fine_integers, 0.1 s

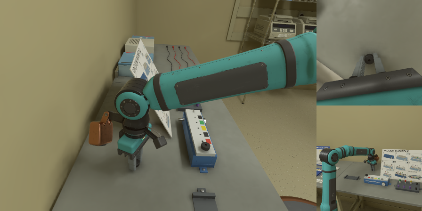R 684 -300 16, 0 -1 -100, 62 78 0, 25. Base. Camera 745 104 468, -24 -82 -52, -97 25 6
68424,-29994,1552,10391,29611,-97,2538,0,0,0

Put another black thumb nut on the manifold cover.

66290,-30411,2992,9485,29926,-86,0,-5,20,1
